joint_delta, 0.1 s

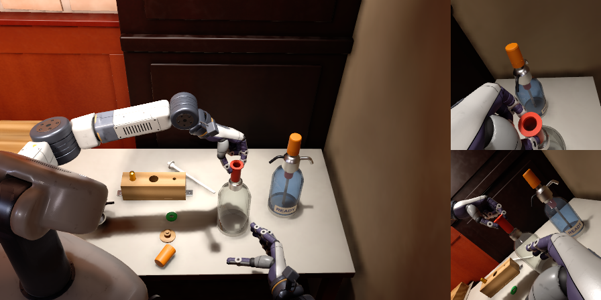R joints 46 79 -84 122 -113 -18 -101, 450 -167 950, 9 98 -17, 100 -9 0, 96, tips 15 -12 123, 21 106 124, 4 106 125, -13 107 122, -28 104 102. L joints 81 20 -73 80 78 -59 32, 627 -59 1013, -17 -30 -94, -85 53 -2, 12, tips 16 -28 124, 16 -64 126, 6 -45 63, -10 -43 56, -22 -41 51. Torso joints 673. Base. Camera -170 -382 1884, 66 30 -69, 44 -90 4

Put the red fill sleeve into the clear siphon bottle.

R498498499498499498498500t500500500 L491500485497495517499488t502485496i502516495m500500500r500501500l501501501 T502
